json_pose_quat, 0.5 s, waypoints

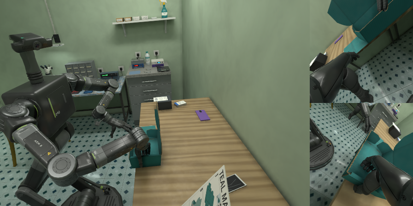R 495 -114 872, 2 -12 -99, -12 98 -13, 64, tips 15 8 124, 21 91 125, 4 84 125, -12 82 122, -27 84 109. L 323 149 838, 12 0 -99, -99 -2 -12, 96, tips 15 23 117, 21 -117 118, 4 -117 119, -13 -118 115, -28 -114 95. Base. Camera 670 -816 1548, -10 89 -44, 99 7 -8
{"right": {"position": [0.495, -0.114, 0.872], "rotation": [0.006, -0.063, 0.996, -0.062], "gripper": 0.064, "thumb": [0.015, 0.008, 0.124], "index": [0.021, 0.091, 0.125], "middle": [0.004, 0.084, 0.125], "ring": [-0.012, 0.082, 0.122], "little": [-0.027, 0.084, 0.109]}, "left": {"position": [0.323, 0.149, 0.838], "rotation": [0.044, -0.714, 0.698, -0.043], "gripper": 0.096, "thumb": [0.015, 0.023, 0.117], "index": [0.021, -0.117, 0.118], "middle": [0.004, -0.117, 0.119], "ring": [-0.013, -0.118, 0.115], "little": [-0.028, -0.114, 0.095]}, "base": [0.000, 0.000, 0.000]}

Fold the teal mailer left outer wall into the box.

{"right": {"position": [0.494, -0.117, 0.862], "rotation": [0.005, -0.063, 0.995, -0.079], "gripper": 0.062, "thumb": [0.014, 0.010, 0.124], "index": [0.021, 0.089, 0.125], "ring": [-0.012, 0.083, 0.122]}, "left": {"position": [0.355, 0.150, 0.783], "rotation": [0.082, -0.724, 0.680, -0.077], "ring": [-0.013, -0.117, 0.116], "little": [-0.028, -0.115, 0.095]}}
